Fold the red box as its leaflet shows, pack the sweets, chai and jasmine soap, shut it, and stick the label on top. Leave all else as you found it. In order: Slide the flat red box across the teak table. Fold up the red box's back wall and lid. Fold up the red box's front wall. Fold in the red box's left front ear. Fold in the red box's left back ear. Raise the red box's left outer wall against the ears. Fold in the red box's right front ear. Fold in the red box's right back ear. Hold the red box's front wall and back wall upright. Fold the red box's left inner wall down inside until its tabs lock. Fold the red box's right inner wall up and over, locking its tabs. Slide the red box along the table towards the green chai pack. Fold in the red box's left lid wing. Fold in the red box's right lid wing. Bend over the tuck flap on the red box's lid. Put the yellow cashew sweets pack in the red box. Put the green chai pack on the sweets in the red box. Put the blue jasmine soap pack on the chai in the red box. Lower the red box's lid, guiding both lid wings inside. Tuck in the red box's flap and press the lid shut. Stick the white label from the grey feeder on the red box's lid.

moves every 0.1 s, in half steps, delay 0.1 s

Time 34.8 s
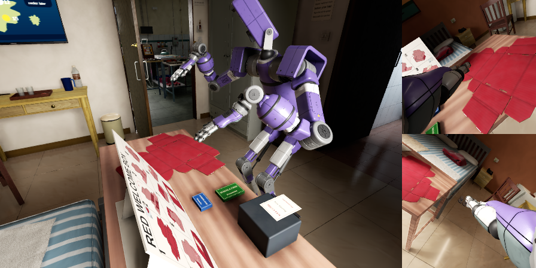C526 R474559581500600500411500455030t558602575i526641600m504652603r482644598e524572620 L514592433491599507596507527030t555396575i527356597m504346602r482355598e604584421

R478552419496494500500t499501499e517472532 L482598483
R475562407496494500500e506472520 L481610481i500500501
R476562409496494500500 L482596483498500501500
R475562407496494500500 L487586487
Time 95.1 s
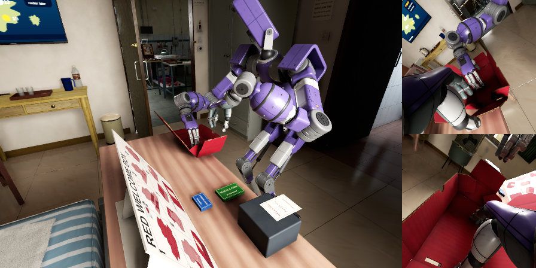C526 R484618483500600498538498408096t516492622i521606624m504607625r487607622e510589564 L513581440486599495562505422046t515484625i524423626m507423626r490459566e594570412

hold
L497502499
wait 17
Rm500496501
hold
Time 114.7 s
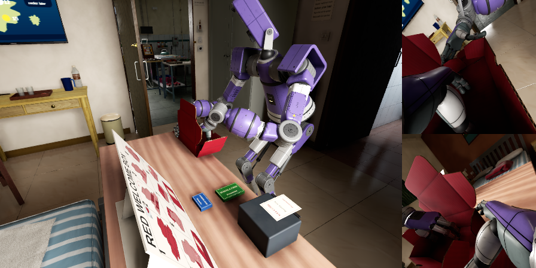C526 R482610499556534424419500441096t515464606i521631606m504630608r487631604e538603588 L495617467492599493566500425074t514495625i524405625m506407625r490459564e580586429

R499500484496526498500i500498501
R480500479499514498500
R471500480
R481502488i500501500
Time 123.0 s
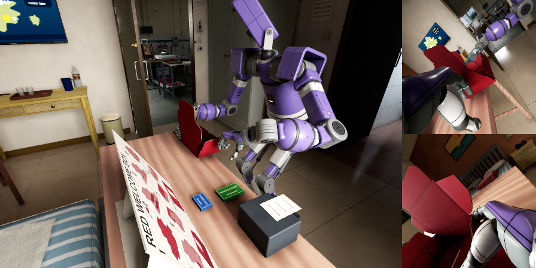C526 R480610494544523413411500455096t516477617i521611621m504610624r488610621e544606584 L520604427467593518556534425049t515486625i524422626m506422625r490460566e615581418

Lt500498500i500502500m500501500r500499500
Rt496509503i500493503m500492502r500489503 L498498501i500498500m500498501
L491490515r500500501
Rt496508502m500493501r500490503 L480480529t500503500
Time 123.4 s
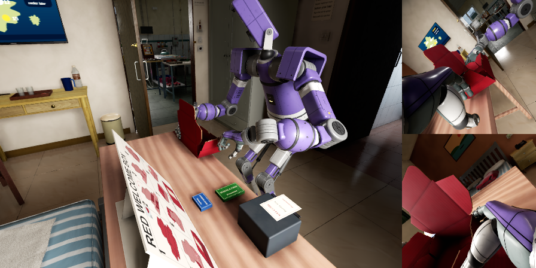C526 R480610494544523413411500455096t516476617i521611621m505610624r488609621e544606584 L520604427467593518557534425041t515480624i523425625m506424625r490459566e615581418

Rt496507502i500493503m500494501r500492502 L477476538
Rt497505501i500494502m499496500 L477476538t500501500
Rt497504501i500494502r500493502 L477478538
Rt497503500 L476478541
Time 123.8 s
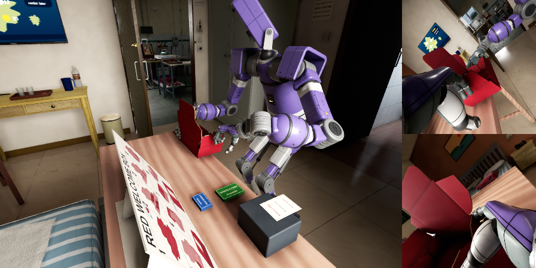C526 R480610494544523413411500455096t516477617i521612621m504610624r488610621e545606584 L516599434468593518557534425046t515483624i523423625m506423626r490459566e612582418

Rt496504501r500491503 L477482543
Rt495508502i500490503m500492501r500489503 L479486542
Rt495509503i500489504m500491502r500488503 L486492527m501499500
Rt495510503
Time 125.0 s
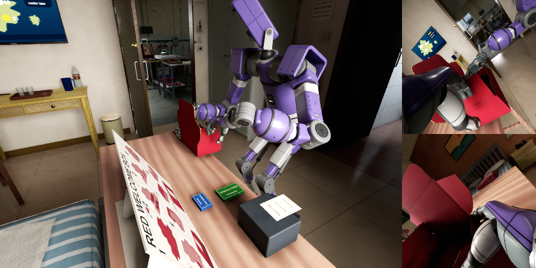C526 R480610494544522413411500455096t515476617i521611621m505610624r488609621e544606584 L508595448472593523552535422043t515484625i523427625m507423625r490459566e600583420

Rt499506502i500495502m499495501r500492502 L483522534498500497500i501492501
Rt498507502i500494503m499493501r500489503 L484528531494500494500i502491502m500501501
Rt498509503i500492503m500492501r500488503 L486532527487500491500i502490502
L488534522481500488500i501492501
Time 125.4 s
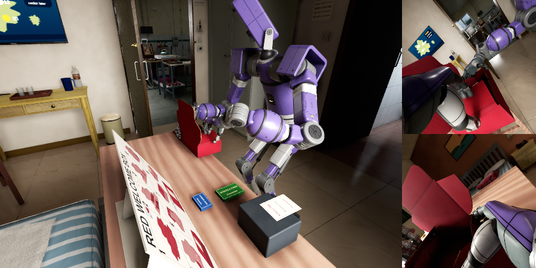C526 R480610494544523413411499454096t515477617i521612621m504610624r488610621e544606584 L505599454474594522552533421046t515484625i523425625m507421625r490459566e596585422

Rt499507502i500492503m500493501 L491534515476500484500m500501500
Rr500489503 L493536511473500484500
L496536509476500484500t501497500i499500499m500501500
Rt499506502i499493503 L499528506484500489500t501488499i499506499m500504500r500500498
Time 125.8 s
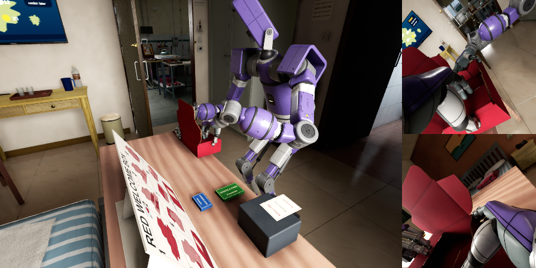C526 R480610494544523413411499454096t515477617i521612621m505610623r488610621e544606584 L504605457483598508554516417050t515486625i524418626m506424625r490459566e591584423

L500516500t502481497i499509499m500508499r500500497
Lt501487498i500505499m500504499r500500497
Rt499505501m499494501r500491502 Lt501493499i500499500m500503499r500500497
Rm499495501
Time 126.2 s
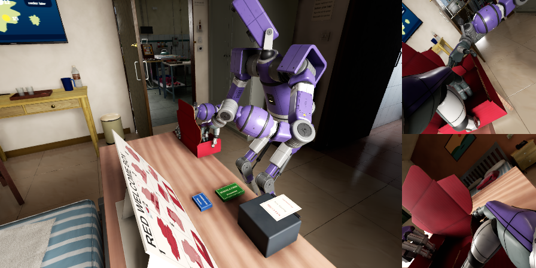C526 R480610494544523413411499454096t515476617i521613621m504610623r487610621e544606584 L504607457487599500554507416044t514483624i523425625m507424625r490459563e589584423

R501500497t497504502i500494502m500496501r500494502 Lt501495500
Rt499501501i500498501m500498501r500497501 L502510499t501494500
Rt500499500i500501500m501500500r500500501 L501512497499502498500r500500501
Rt500500499i500501499m500501499r500501499 L502514496499504498500
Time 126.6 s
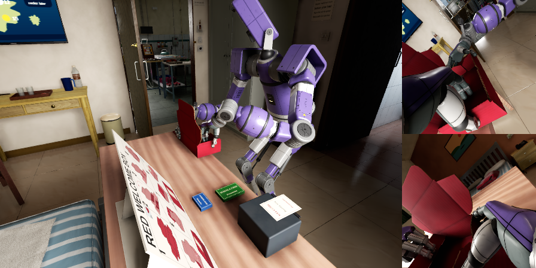C526 R480610494544523413411499454096t515475617i521613621m504611623r487611621e544606584 L504608457487599500554507416045t514484624i523423625m507424625r490459561e589584423

Rt501499499i500501499m500502498r500502499 L502512496t501493500i500502500m500505500
Rt502498498i500502498m500502498r500502498 L503512493500502500500t501492499m500506499
Rt499496496i500506495m500507495r500505496 L503512493500502500500t501491499i500503500m500506499
Rt496496497r500507494 L503512493499504498500t501490499i500504500m499507499
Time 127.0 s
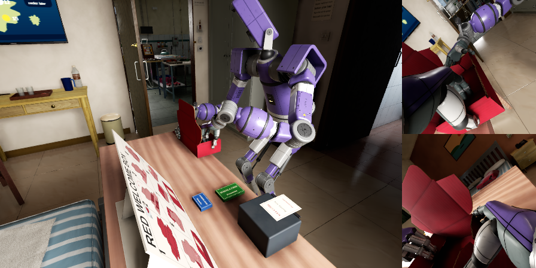C526 R480610494544523413411500454096t516473615i521616619m505613622r487613619e544606584 L504609456487599500552507415040t515480624i523424625m507426625r490459562e589584423

Rt499499498i500503498r500506495 L501512494t501490499i500504500m499507499
Rt501503501i500499500 L501510494t501490498i500505499m500507498r500500499
Rt502503503 L501510494500502500500t500489498i500505499m500508498
Rt501503502 L501510494t500488497i500505499
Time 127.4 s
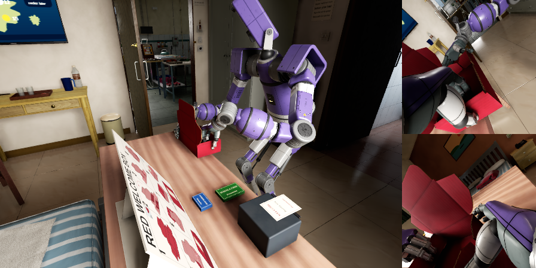C526 R480610494544523413411500455096t514471613i521620616m505619617r487620613e544606584 L504610455488599499551506414029t515475624i523429625m506431624r490459562e589584423

Rt500503501 L502508496t500488498m500507499
L501506497t500488497i499504499m500507498
Rt500502501 L501504497t500488498i499504500m500508498r500500499
Rt501501501 Lt500488497i499505499m499509497
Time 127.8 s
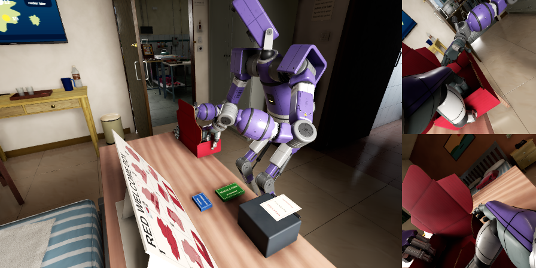C526 R480610494544523413411500455096t515475615i521619616m505620617r487620613e544606584 L505611454488599499550505414019t515469622i523434624m506435624r490459561e590583423

L500504500t500487497i500505499m499509497r500499499
L500504500506500501500t500485496i500506499m499511496
L501502497510500505500t501484495i500506499m500511496
L501502494514500508500t501482494i499507498m500512495r500500499
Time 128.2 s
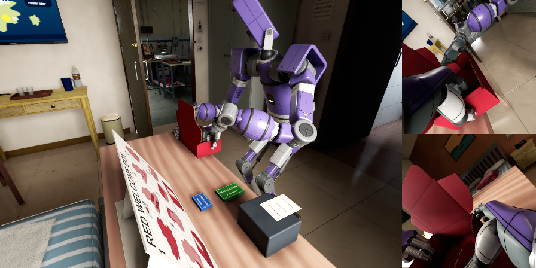C526 R480610494544523413411500455096t515475616i521619616m505620617r487620613e544606584 L505611454488599501550507414015t515467623i523437624m506437624r490458560e590583423

L501502494513500509500t501481493i499508497m500513494
L501502497508500505500t501481494i499510497m499515493
Rt500499500 Lt501481494m499516493
Lt501481493i499511496m499516492
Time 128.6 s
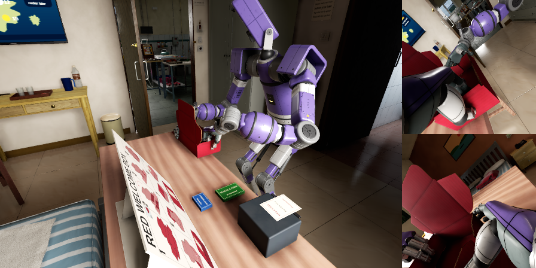C526 R480610494544523413411500455096t516475616i521619616m505620617r487620613e544606584 L505611453483598508549515414012t515464622i523437624m507437625r490458559e593585423

Lt501480492m499517492r500500499
Lt501479491i498512495m499517491
hold
Lt501477491i498513496m498518491
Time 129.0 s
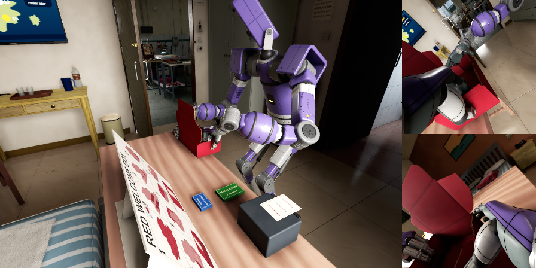C526 R480610494544523413411500455096t516474616i521619616m505620617r487620613e544606584 L505611453483598508549515414011t515464622i523438624m507438625r490458559e593585423

hold
R501500502 Lt502476490i498514495m498519490r500499499
Lt502475489i498514494m499520489
R501500502
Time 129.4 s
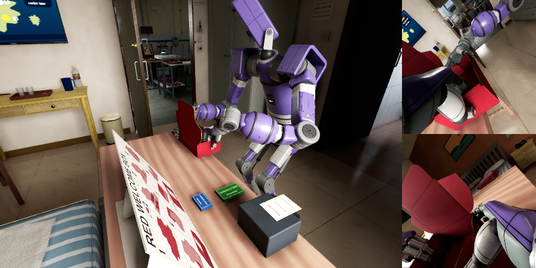C526 R480610494544523413411500455096t516474616i521619616m505620617r487620613e544606584 L505611453483598508549515414011t515464622i523438625m509438625r490458558e593585423

Lt502473488i498515494
Lt502472487m494520489
hold
L501504502496500498500t502474488i498514494m494517490r500500499
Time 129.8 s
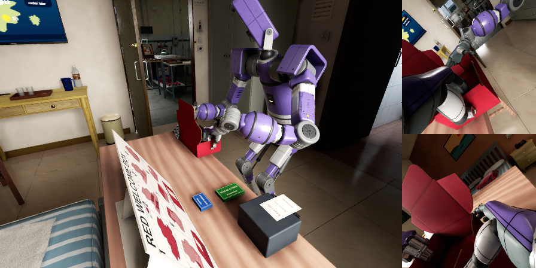C526 R480610494544523413411500455096t516474616i521619616m505620617r487620613e545606584 L505611453483598508549515414010t516464622i523439624m511438625r490458558e593585423

L500510504489498493500t501481493i498511496m495515493
L498518504486496492500t501486496i499509497m496513494r499499499
L498524504492498495500t501489497i499507498m499511495
L498530501498500497500t502486495i500504499m499508497
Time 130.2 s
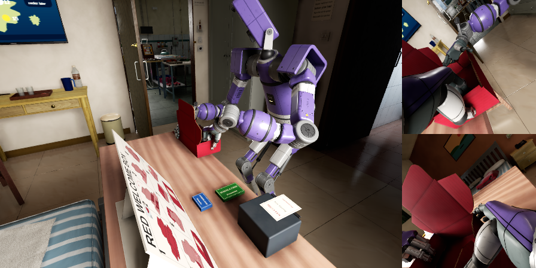C526 R481609494544523413411500455096t516474616i521619616m505620617r487620613e545606584 L505611454486599501551508415011t514465623i523439624m506439624r490457556e592584423

L499534498t503487495i500503499r500500499
L500538500t502488496i500502499m499506497
L498540501t502489497m500506498
L498544501t502490498i500501500
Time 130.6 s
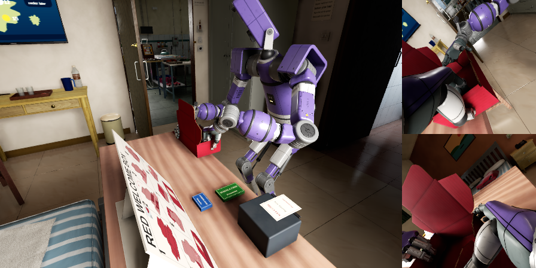C526 R481609494544523413411500455096t516474616i521619616m505620617r487620613e545606584 L505612454486599501551508414011t514465622i523439624m506439623r489457555e591584423

L500544500m500505500
L500544500t502490498
hold
hold
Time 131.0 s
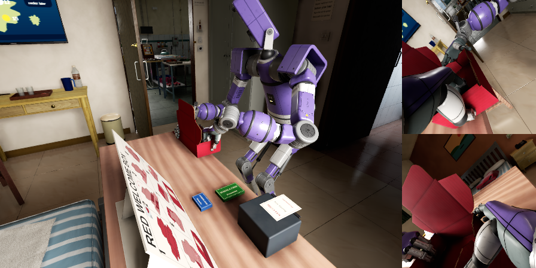C526 R481609494544523413411500455096t516474616i521619616m505620617r487620613e545606584 L505613454485599501551508414012t514466622i523439624m506440622r489457554e592585423

hold
L502522499t503479493i499506498m499508498r500501503
L501502497504500495500t505465484i498513495m499515494
L502496496513500501500t506462480i498515494m499518492r500500502
L504494495520498509500t507462479i498516493m499519491
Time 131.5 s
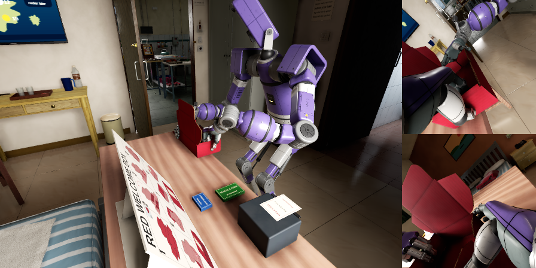C526 R481610494544523413411500455096t516474616i521619616m505620617r487620613e545606584 L505612454486599501551508414010t514465623i523440624m506440623r489457556e591584423

L508492495525498513500i497517493m498521490r500500499
L508492495525500513500t505464480
L504494495515500509500
Ri500500501
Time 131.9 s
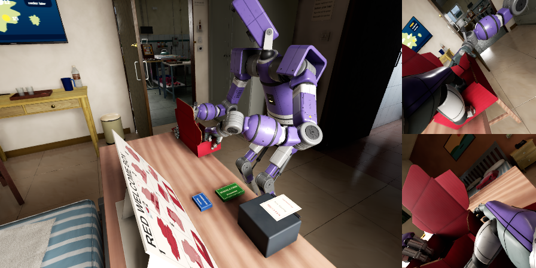C526 R480609494544523413411500455096t516474616i521619616m505620617r487620613e545606584 L506611454479596516549525417008t514463622i522439624m504439625r489457556e597586423

Li499518492m502522487
Ri499499501
Ri499498501
hold
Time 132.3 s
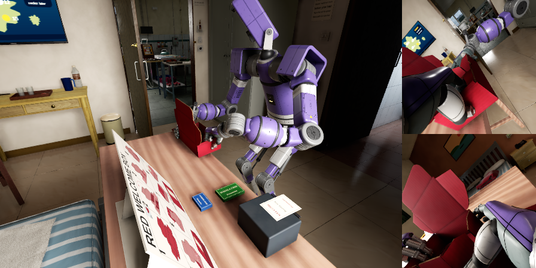C526 R480609494544523413411500455096t516474616i521620616m505620617r487620613e545606584 L506611453477596518549527417008t514462622i523439624m507439625r489457556e597587424

Ri500499500
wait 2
L499500503
hold
L501500502
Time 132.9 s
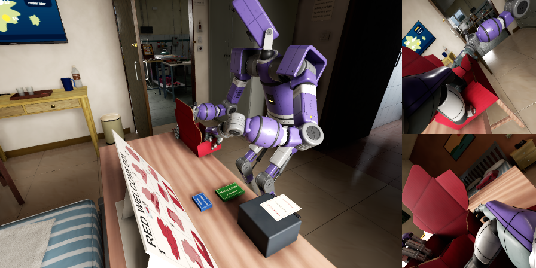C526 R480610494544523413411500455096t516474616i521618616m505620617r487620613e545606584 L506611453477596518549527417008t515462622i523439624m508439625r489457556e597587424

hold
hold
L497502502492500495500t505466481m497523486
L493504504481500488500
L492506505476502484500
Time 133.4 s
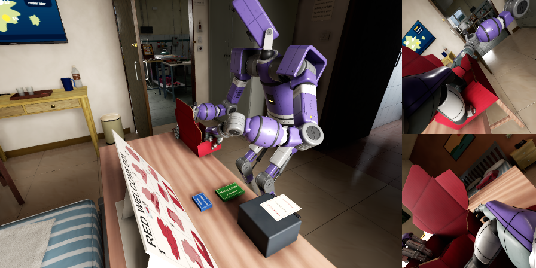C526 R480610494544523413411500455096t515474616i521618616m505620617r487620613e545606584 L506611454478596516550525417008t515462622i523439624m507439625r489457556e597586423

L493506504477502486500
L497504502486500492500
hold
Ri501499501 Lt506464481i498516494m500521489
